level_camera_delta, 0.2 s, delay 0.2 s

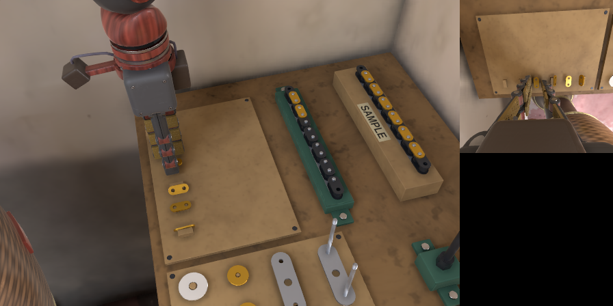R -115 485 412, 0 100 0, 22 0 -98, 23. Base. Camera 1281, -4 76 65, 100 6 0

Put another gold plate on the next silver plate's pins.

R499505500500500500486 B500500500
